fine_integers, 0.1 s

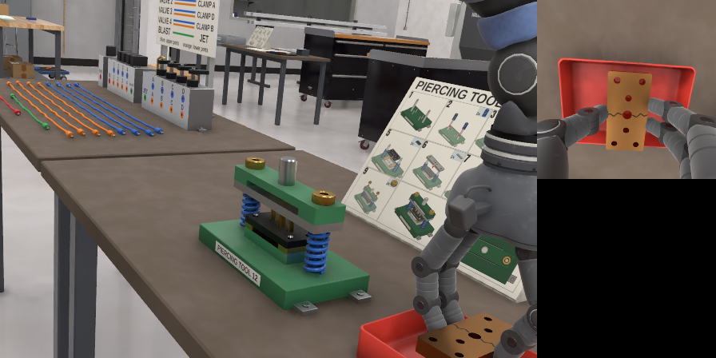R 871 -592 67, 1 1 -100, -22 97 1, 49, tips 0 -35 176, 15 36 178, -15 36 178. Base. Camera 427 -1002 360, 41 87 -27, 91 -40 10
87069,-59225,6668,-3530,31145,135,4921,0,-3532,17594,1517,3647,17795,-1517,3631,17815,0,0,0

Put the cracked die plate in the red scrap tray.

87112,-59534,4856,-3528,31138,141,3441,0,-85,16325,1517,797,16976,-1517,779,16996,1,2,3
